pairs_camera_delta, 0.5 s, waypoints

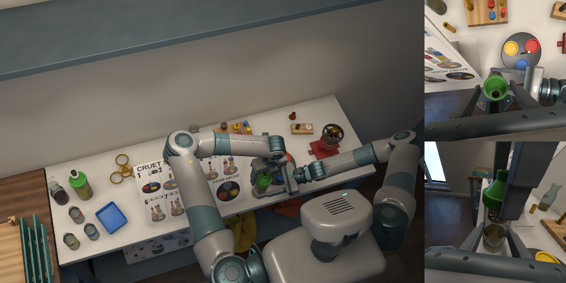R 193 197 1766, -90 31 30, -14 -87 48, 60. L 205 147 1677, -5 49 87, 94 -28 21, 84. Base. Camera 1678, 4 -49 -87

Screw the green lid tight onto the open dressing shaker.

R: position x=+0 y=+0 z=+0 rotation rx=+0.1 ry=+0.0 rz=+0.0 grip=-10 | L: position x=+0 y=+0 z=+0 rotation rx=+1.7 ry=-21.2 rz=-37.5 | base forward=+0 left=+0 turn_left=+0.0
